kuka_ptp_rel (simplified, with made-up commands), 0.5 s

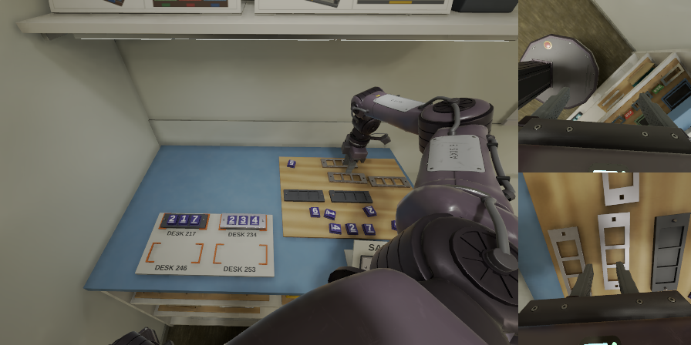R joints 95 72 -122 49 -69 17 18, 407 -676 59, 0 -3 -100, -79 61 -2, 36. L joints -33 9 -19 138 -39 -106 -27, 240 121 30, 7 10 -99, 99 7 7, 110. Torso joints 709. Base. Head -34 46. Camera 119 -49 641, 57 -39 -72, -57 -82 0

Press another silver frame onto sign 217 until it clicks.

R: PTP_REL {A1 1.26, A2 4.34, A3 1.22, A4 4.92, A5 -1.11, A6 -2.14, A7 0.73}
R: GRIP(63.3)
L: PTP_REL {A1 0.04, A2 -0.06, A3 0.03, A4 -0.05, A5 0.02, A6 -0.02, A7 -0.08}
